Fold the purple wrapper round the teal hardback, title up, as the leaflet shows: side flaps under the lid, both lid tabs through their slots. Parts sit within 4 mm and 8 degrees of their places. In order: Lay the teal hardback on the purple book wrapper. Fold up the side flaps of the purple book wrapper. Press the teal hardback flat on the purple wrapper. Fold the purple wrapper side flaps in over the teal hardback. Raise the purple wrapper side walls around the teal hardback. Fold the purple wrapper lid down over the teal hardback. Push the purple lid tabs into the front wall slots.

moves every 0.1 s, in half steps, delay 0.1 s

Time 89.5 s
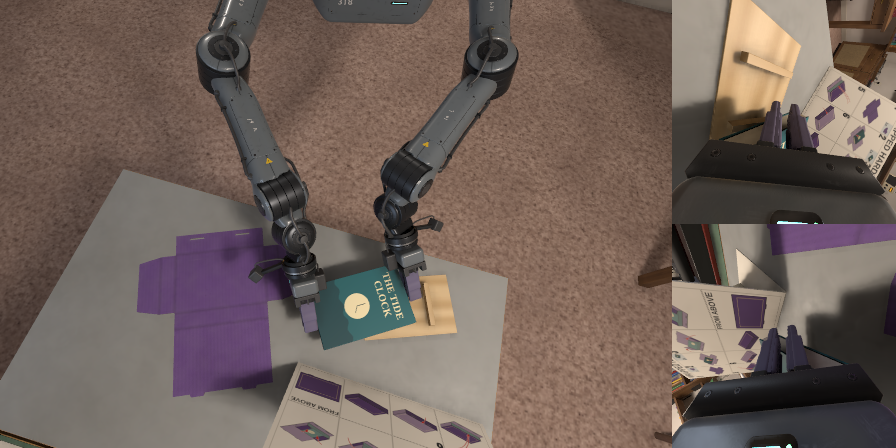C568 R499705274516567428480574564013e455642390 L556706291528567431519426436013e586640392

B499496497
B499494497
B498493497
B498492496
B498491495
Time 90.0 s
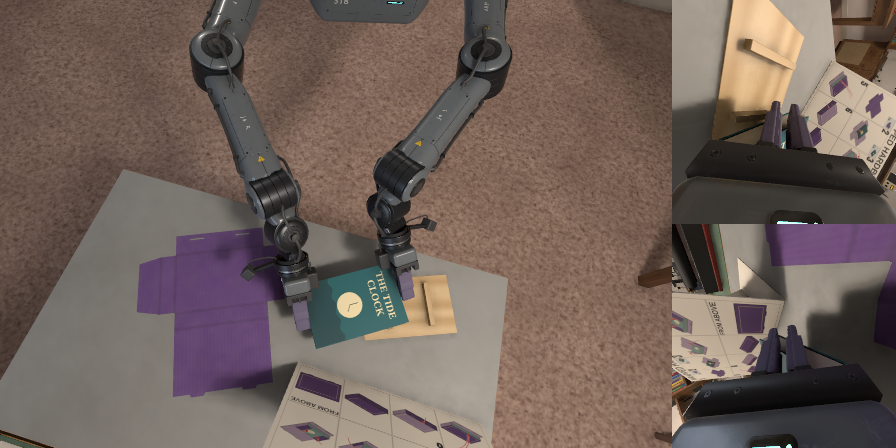C568 R493705275515567428480574565013e451642391 L551706291527567431518426435013e581640392

B498491495
B498490496
B498490496
B497491496
B497491495
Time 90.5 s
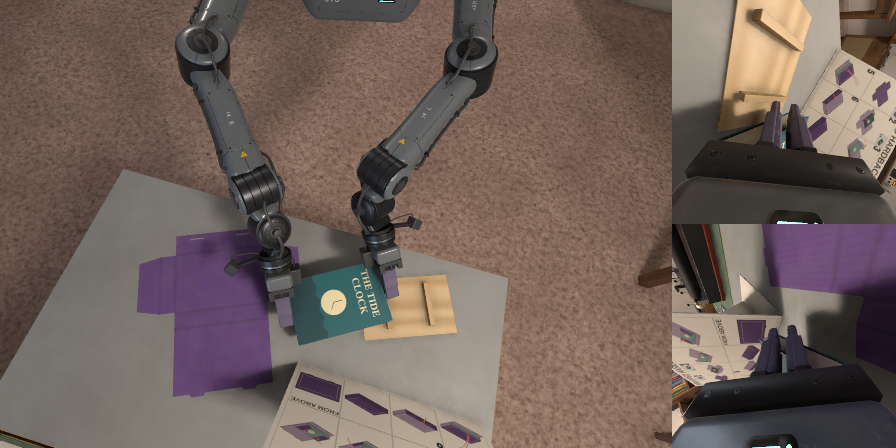C568 R484705277513567427482574565013e444642394 L542706292526567430517426435013e574640392

B498492496
B499493496
B499494497
B499495498
B499496498
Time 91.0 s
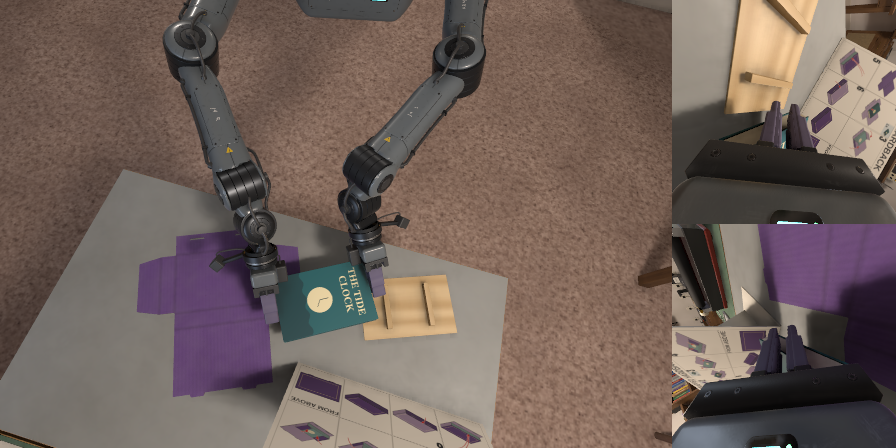C568 R478705278513567427482574565013e439642396 L536706293525567430516426435013e570640392

hold
hold
B499499500
B499497499
B499495498
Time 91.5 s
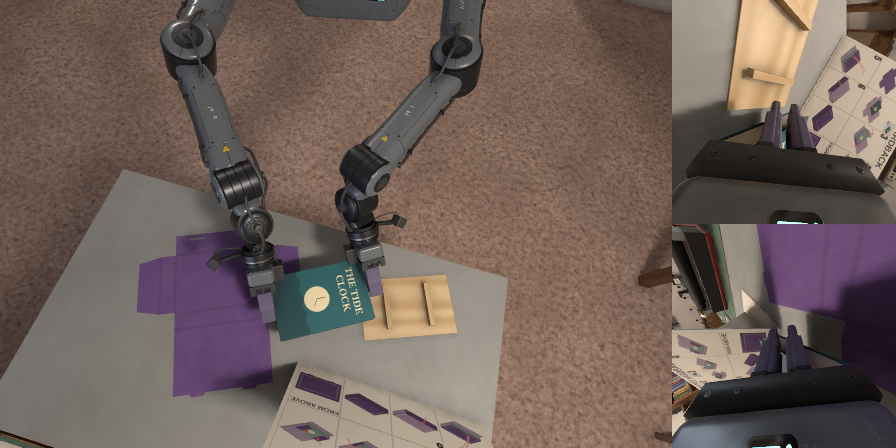C568 R476705279512567427483574565013e437642397 L534706293525567430516426435013e568640393

B499494497
B498493496
B498492496
B498491496
B498491495
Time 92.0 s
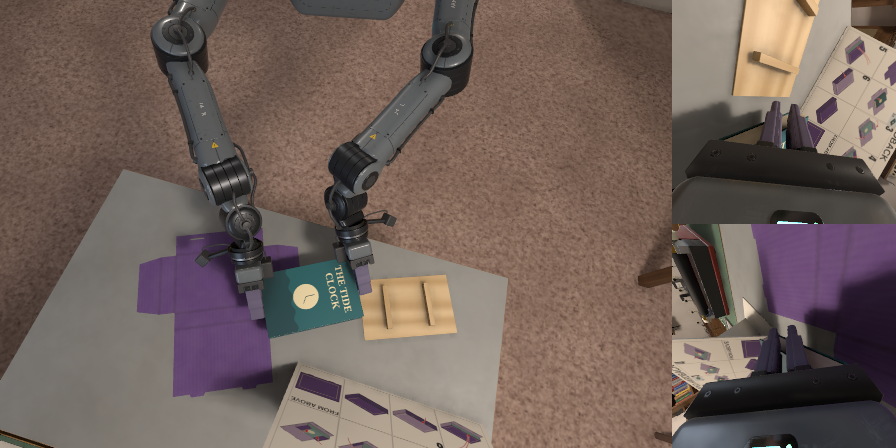C568 R470706281511567427483574565013e433642398 L528706294524567430515426435013e564640393

B498490495
B497490495
B497491496
B498492496
B498492496
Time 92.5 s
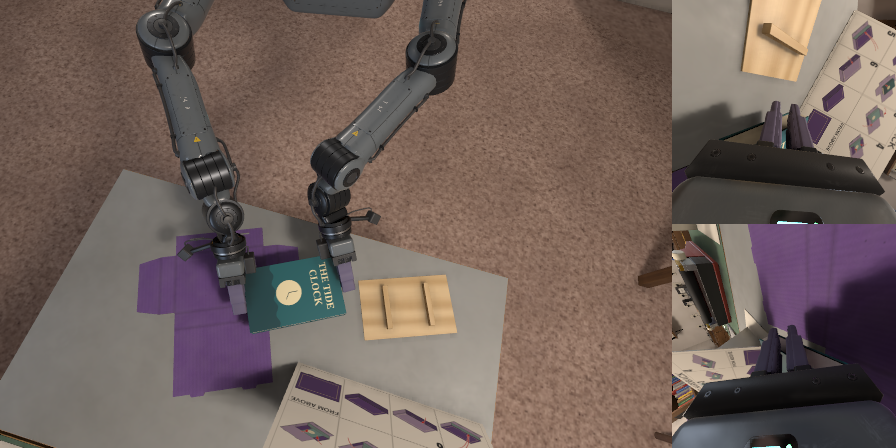C568 R461706283510567427485574566013e426642402 L519706296522567429514426434013e557640394

B498493496
B499494497
B499495498
hold
B500499499
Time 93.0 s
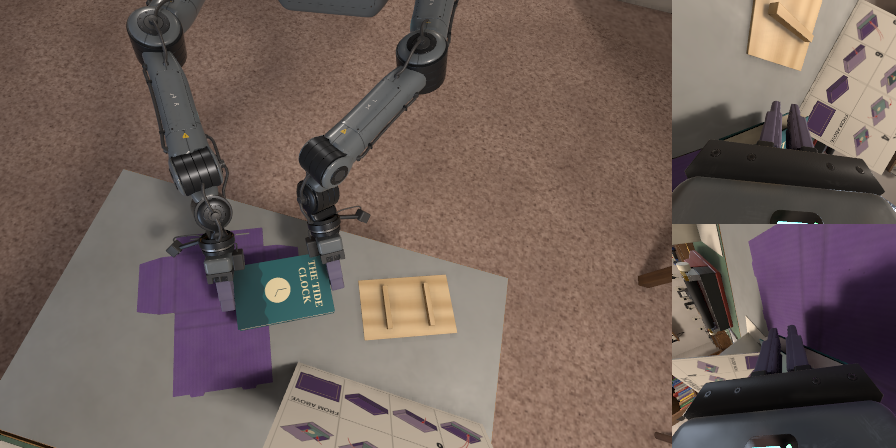C568 R455705284509567427485574566013e422642404 L513706296521567429513426434013e552640394

B500499499
B500498499
B499497499
B499495498
B498493497
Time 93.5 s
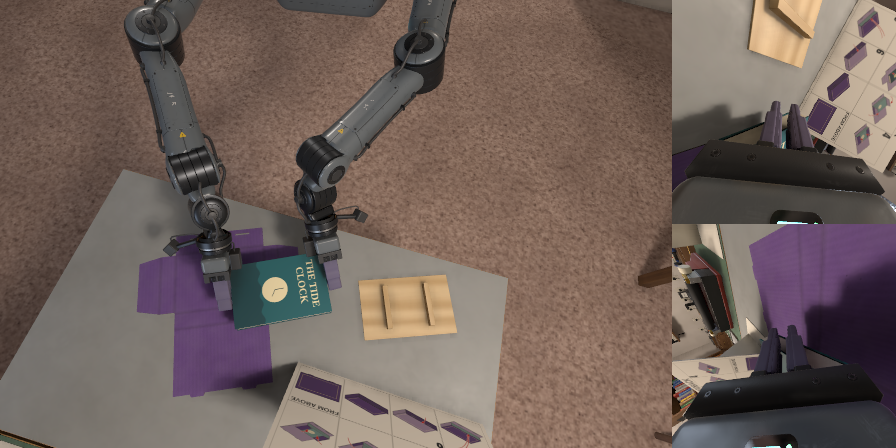C568 R453705285509567427486574566013e420642404 L512706296521567429513426434013e551640394

B498492496
B498492496
B498491496
B498491496
B498491495
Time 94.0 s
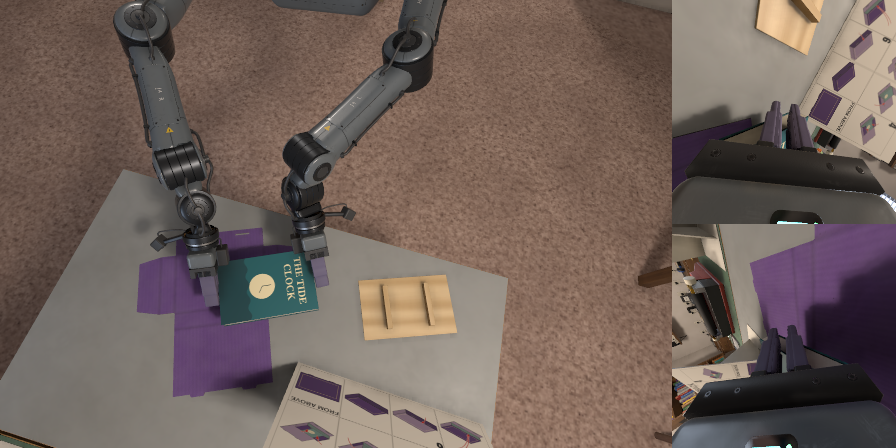C568 R446705287508567426487574566013e415642407 L504706298520567429512426434013e545640395

B497490495
B497490495
B498491496
B498493496
B499494497
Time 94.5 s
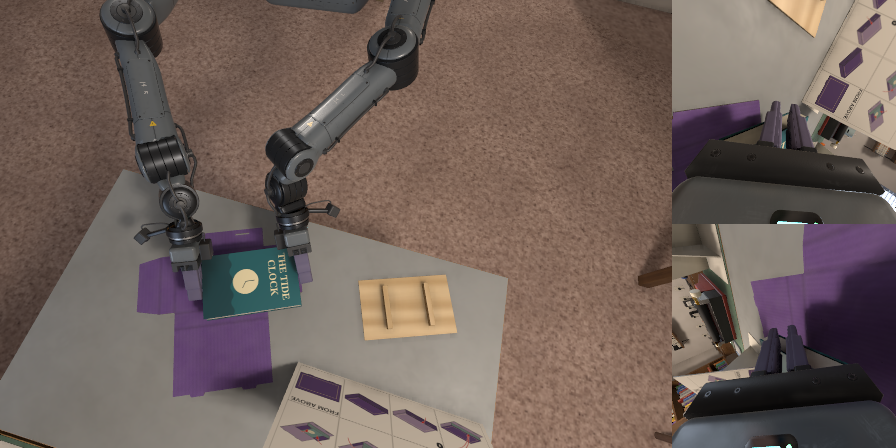C568 R437706290506567426488574566013e408642410 L495706300519567428511426434013e538640396

B499494497
B499495498
hold
B500499499
hold
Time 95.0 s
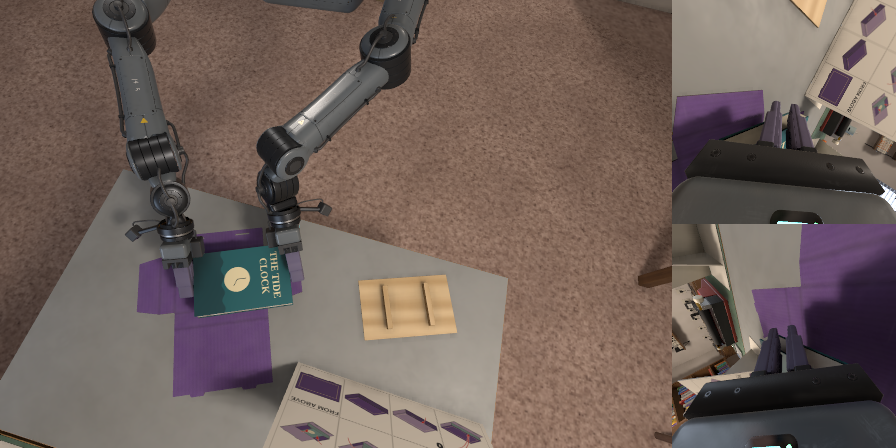C568 R433705291506567426488574566013e405642412 L492706301518567428510426434013e535640397

B499498499
B498496498
B498494497
B499492497
B498491496
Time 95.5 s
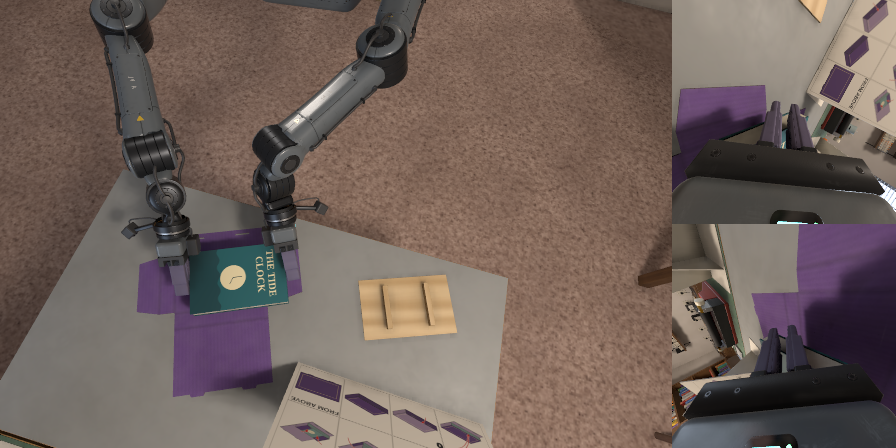C568 R430706293505567426489574567013e403642413 L489706301518567428510426433013e532640397

B498491496
B498491495
B498491495
B498491496
B498491496
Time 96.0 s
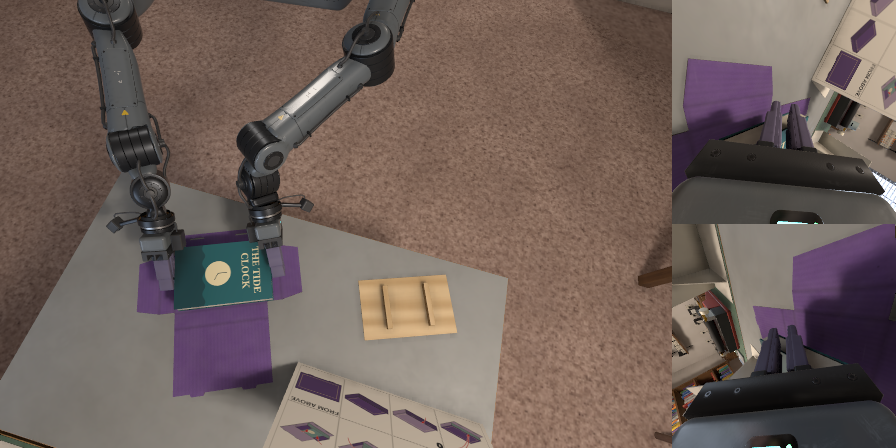C568 R421705295504567426490574567013e397642416 L480706303516567428509426433013e526640398

B498493496
B498494497
B499496498
B499497499
hold
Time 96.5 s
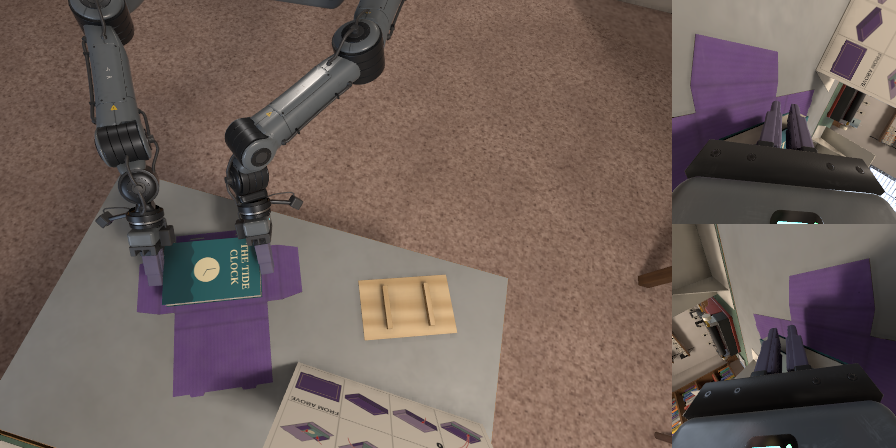C568 R415706298503567426491574567013e392642419 L474706305516567428508426433013e521640399

hold
hold
hold
hold
R523500499 L482500503
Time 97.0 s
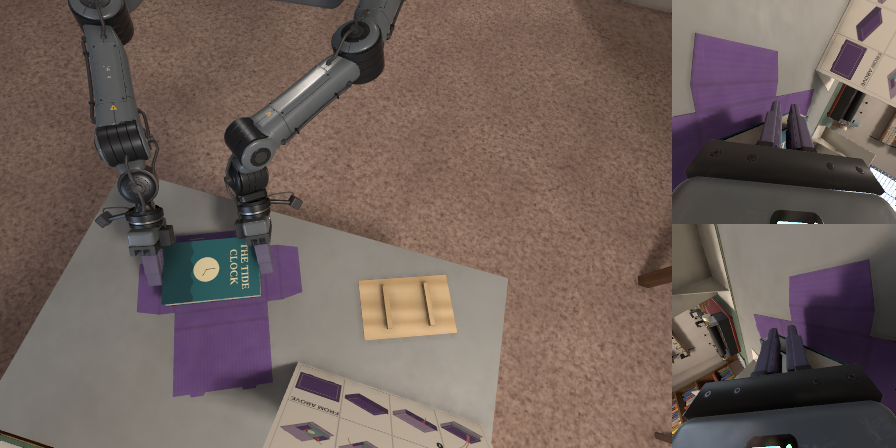C568 R415705298503567426491574567013e392642419 L475706305516567427508426433013e521640399

R525518499499498496500 L482516503499498502500
R527536498499496496500 L485534505499496502500
R525540499499494498500 L483538507
R524532497 L483534505
R524524497 L484524503499498502500
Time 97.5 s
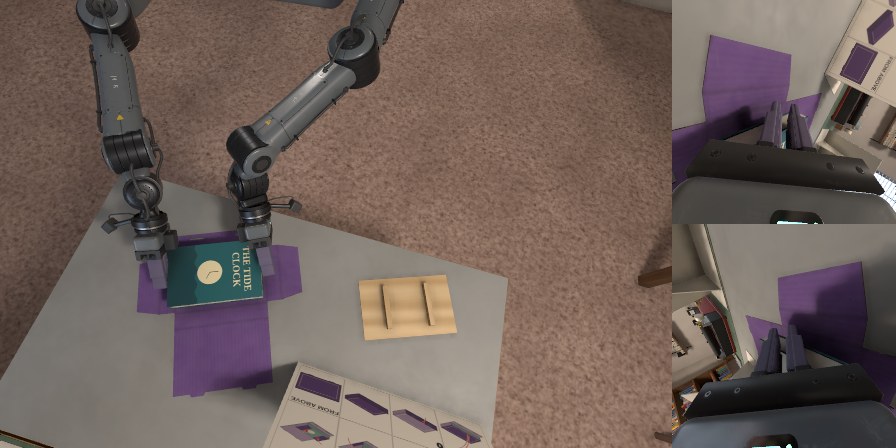C568 R416713297505567426489574566013e393646419 L475714305517567428509426434013e519644400

R524520497 L482520503
R523518499 L482514501
R523514501 L482512501
R523510499 L482508501
R525506499 L482506503
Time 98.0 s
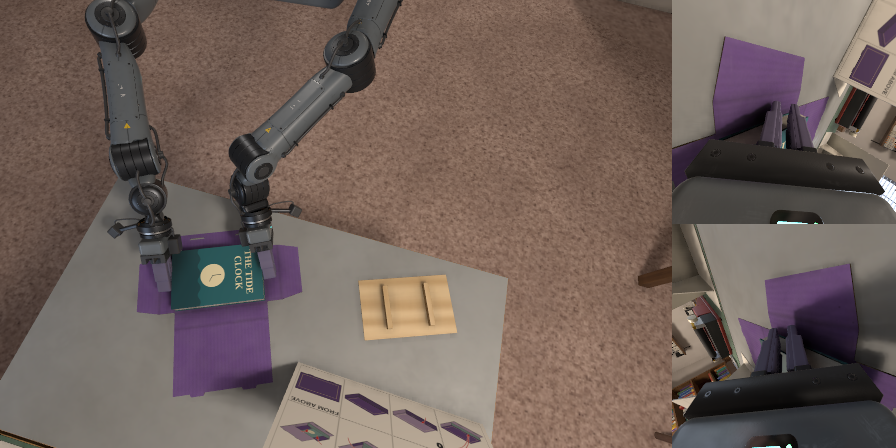C568 R415719297505567426489574566013e395650419 L475719305518567427509426434013e517648401

R525504501 L484504503
hold
hold
R517502501 L493502504
R508500500 L502500506
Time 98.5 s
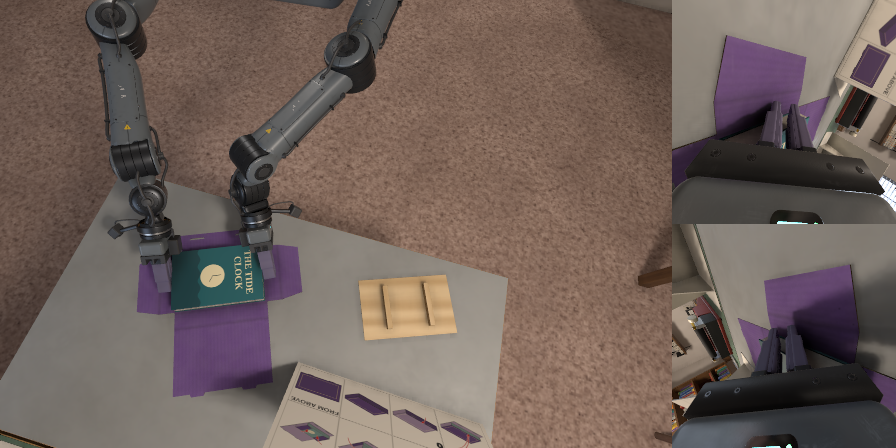C568 R415719297505567426489574566012e395651419 L474720305517566427509425434012e518648401

R497494497 L512494507
R484486496499500498503 L523484506501498502503
R470474497 L531476505504498501503
R461472501500502500495 L536472508506500500495
R448480516 L546480520513502502500
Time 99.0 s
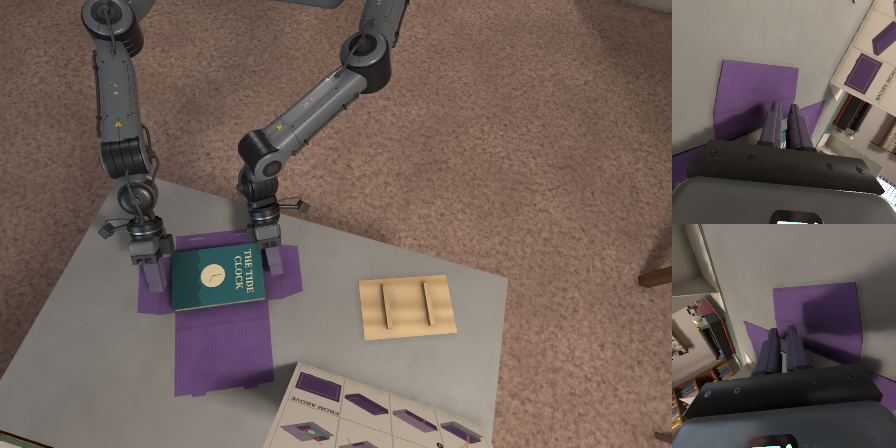C568 R410715296506567426490575566013e392648420 L481715307516568429511427432016e528644397

R437490527500502500488 L558492533521502502485e569474486
R422496540 L568498546524502503500e582474488
R418498546500502500500 L568500553524504503500
R445500531e454490528 L546500536515502502500
hold
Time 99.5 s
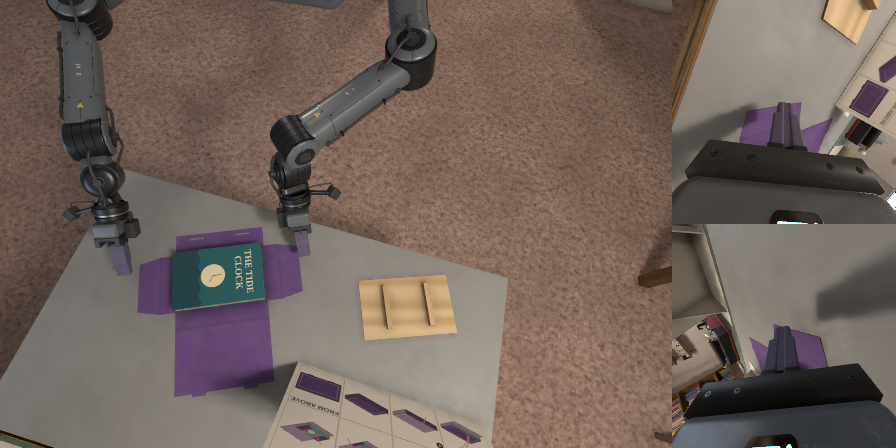C568 R392713305504566425491575566000e377646427 L496714318513580441511440420000e546639396

R499500498 L502502499
hold
hold
hold
hold
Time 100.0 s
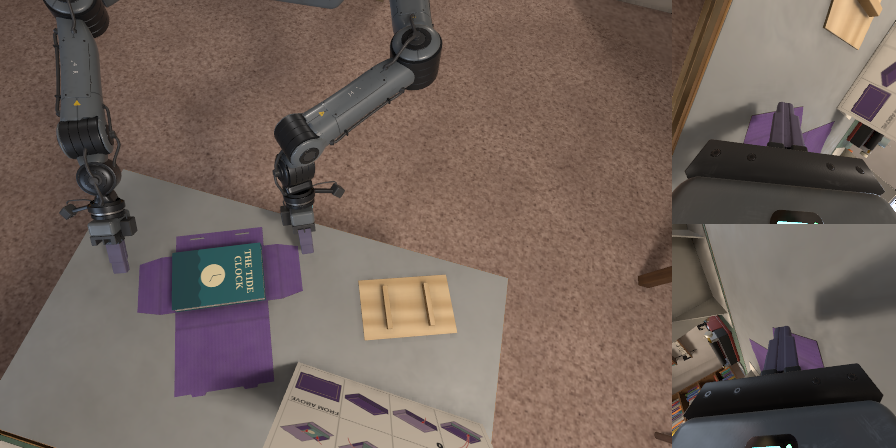C568 R391713305505567425491575566000e375645428 L497714319513581442511441420000e548638396

hold
hold
R499520498 L501520502
R501540498 L501540504500498500500
R504540499 L502540506
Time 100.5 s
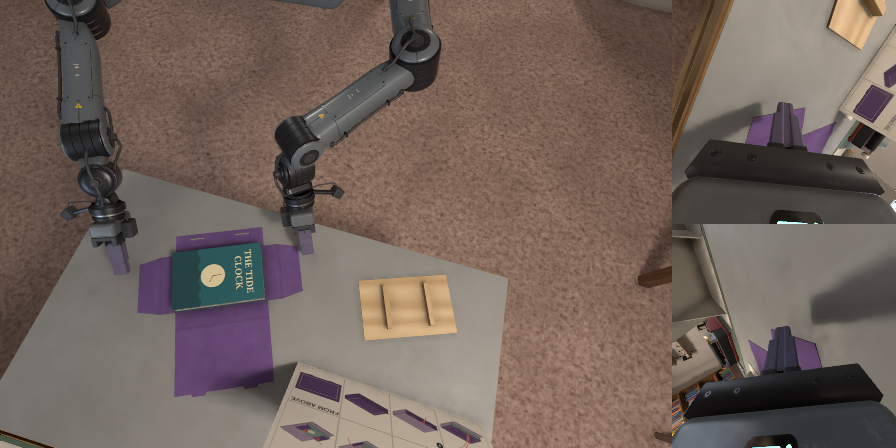C568 R391718305505567426491575566000e377648428 L497718319513581443511441420000e548641396

R502528499 L499528502
R500518500500498500500 L498518499
R500514500 L498512499
hold
hold
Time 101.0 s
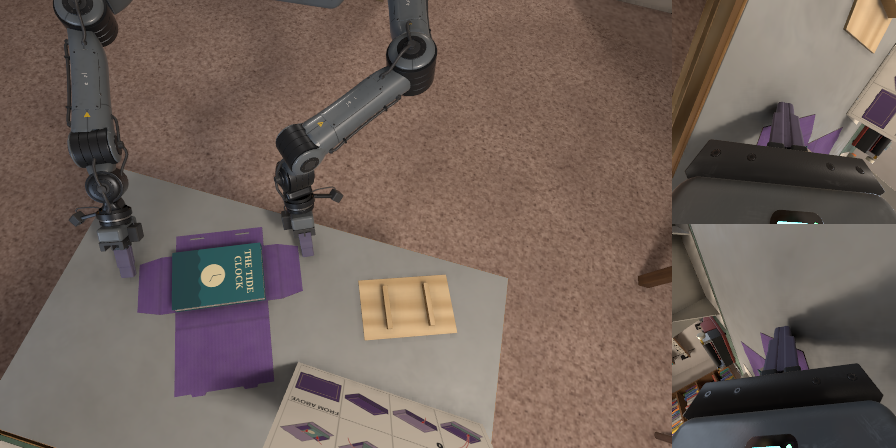C568 R392721305506566425491575566000e378650427 L497722319513581442512441420000e547643396

R507508502 L491510498
R513508502 L485508498
R520506502502500499500 L478508496
R526506503 L474508497
R521506502
hold
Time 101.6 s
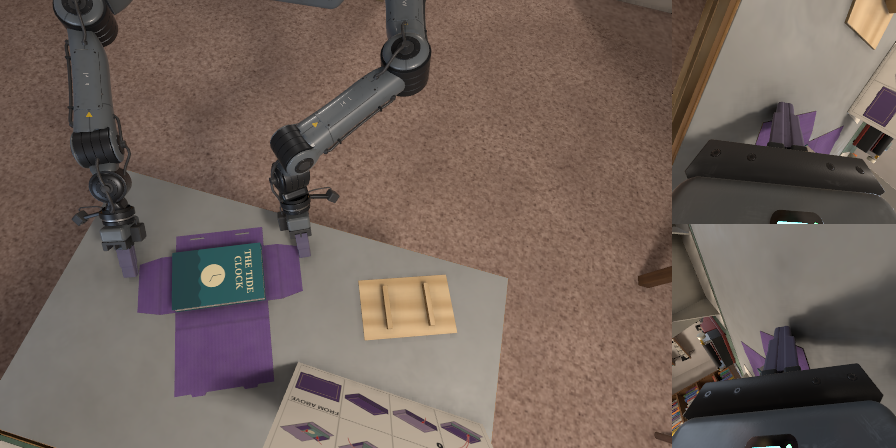C568 R393721305505566425491575566000e378650427 L494722319514581443511441420000e544643396

hold
L490506501
R513500502 L490502501
R513494502 L490496501
R513486500 L487488500
R515480500 L487480500
R517478501 L483476499
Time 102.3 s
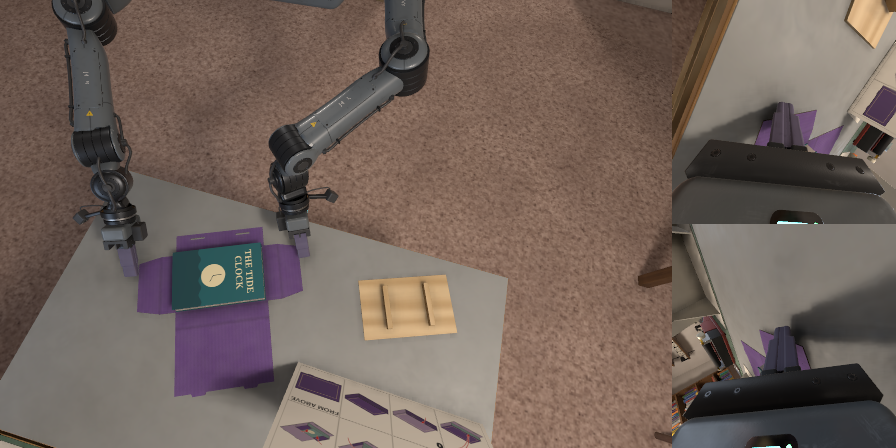C568 R394720305504567426491574566000e377649427 L494721319515581443511441420000e544643396

R521476502 L479474500
R523476501 L477474499
R526478503 L475476499
R528480502 L477478499
R521482502 L482482497
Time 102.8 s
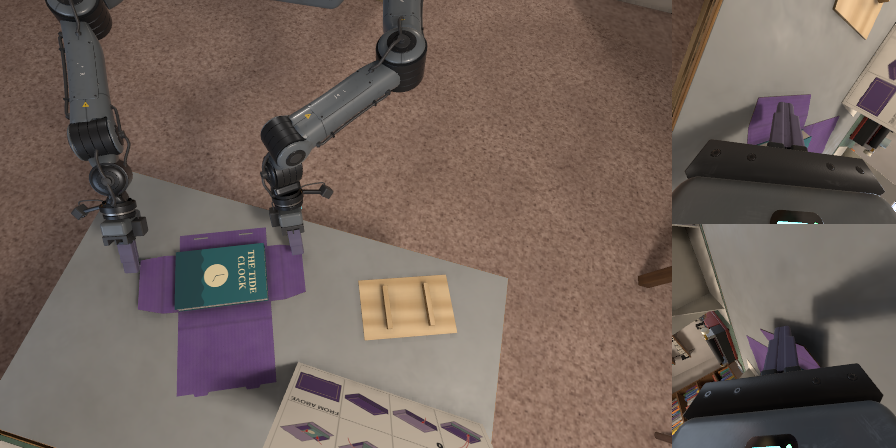C568 R398714306505567426491574566000e376646428 L490715318513581443511441420000e541640396

R523488501 L478486496
R524492503e503490497 L476492497
R526494503e507490494 L472496498
R526498503 L474498497
R526502503 L474502497
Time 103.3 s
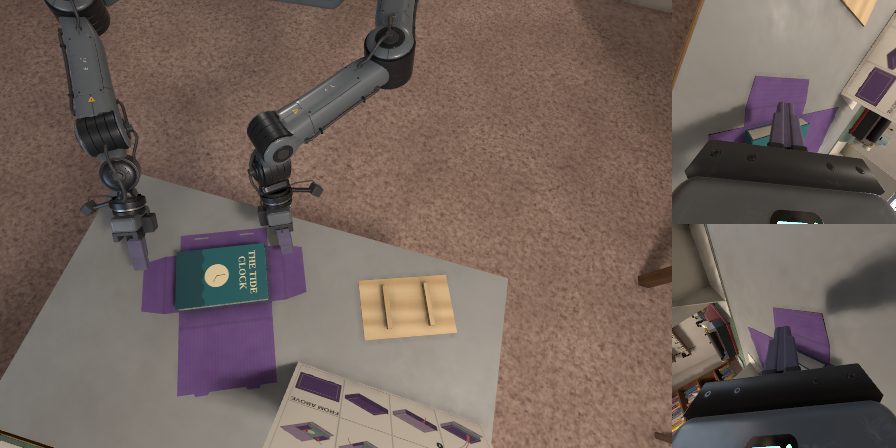C568 R404710307505567426491574566000e377644427 L484711317513581443512441420000e535639396

R522504504 L477504499
R515504502 L485502498
R502502499 L498502499
R472498496 L530498503
R444498494 L559496507e562486490
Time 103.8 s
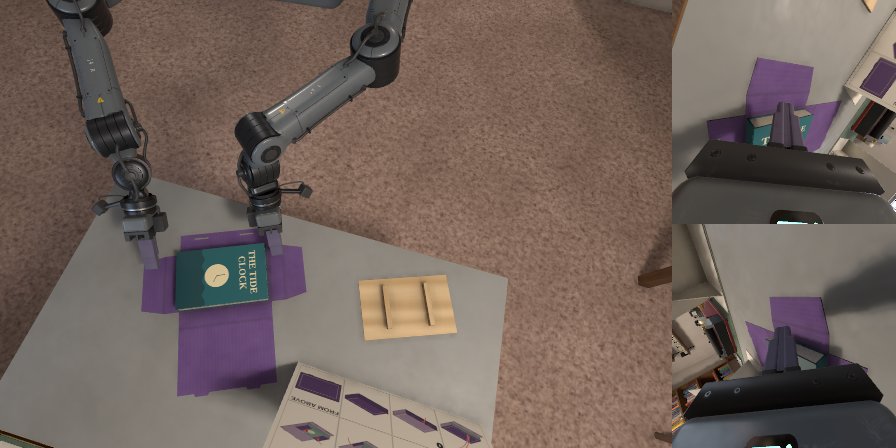C568 R409711307505567426491574566000e378644426 L479712317513581443511441420000e529640397

R444512494e492504507 L558510506e560494492
R457524496 L543526506
R476516497 L522520504
L509512502
hold
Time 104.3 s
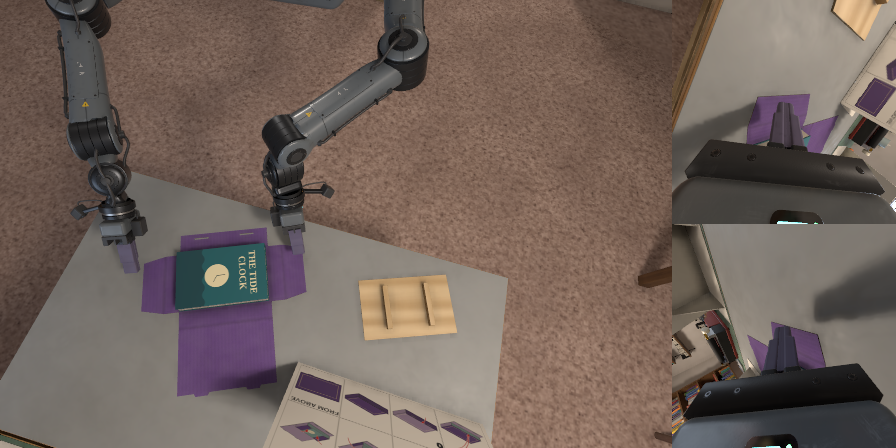C568 R397714306505567426491574566000e376646427 L491715319513581442512441420000e543640396

hold
hold
R500500500
L500498500
hold
hold
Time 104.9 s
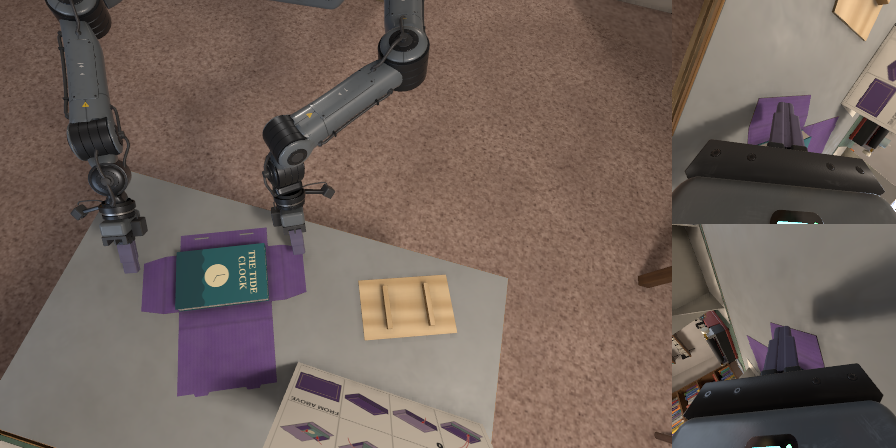C568 R397714306505567426491574566000e376646428 L491715319513581443511441420000e543640396

L500500500
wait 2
R496504499 L518504499
R492508500500502500500 L535508498500502500500
R492514502 L535514498
R492518502500502500500 L525518499500502500500
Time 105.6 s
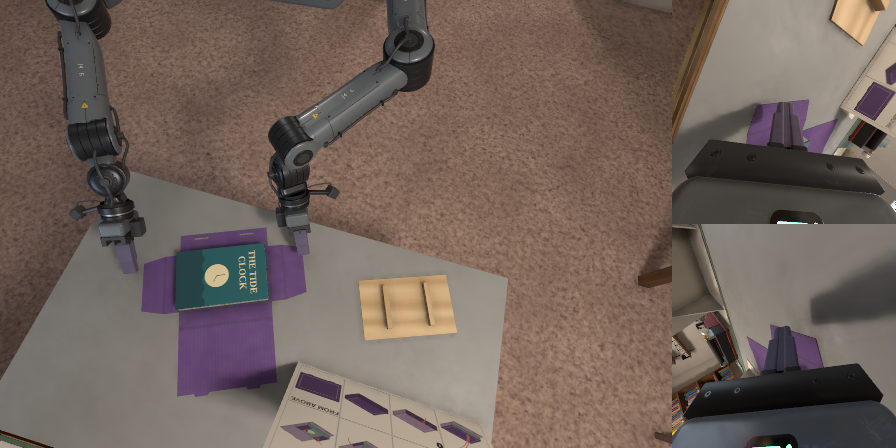C568 R396715306505567426491574566000e376646428 L495716318513581442511441420000e547640396

R488522502 L513522500
R492524500 L506524500
R498524499 L502522501
R502518499 L498518501
R509510502 L491510498
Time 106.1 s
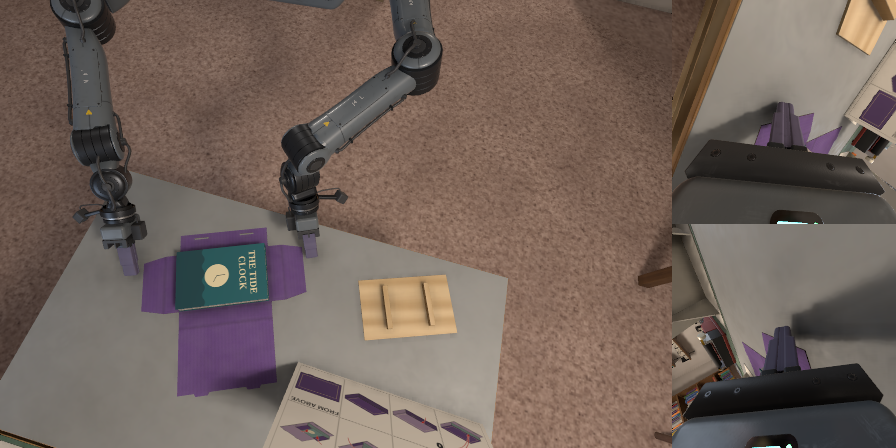C568 R394721306504567426492574566000e377650427 L499721318512581442510441420000e550643396

R513506502 L485506498
R521506502 L479506498
R521506502 L477506499
R518506503
hold
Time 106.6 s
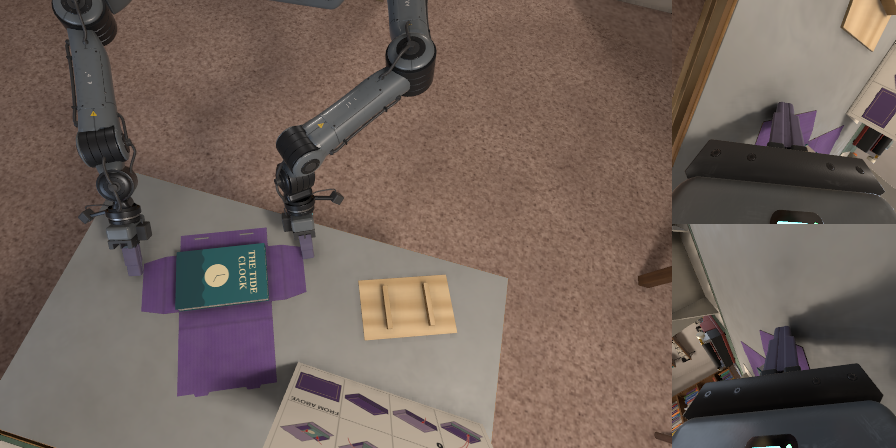C568 R396721306503566425492575566000e377650427 L497722318514581442510441420000e547643396

hold
R513504502 L487504500
R513500502 L487502500
R515498502 L487498500
R515494502 L487494500
R515488500 L487490500
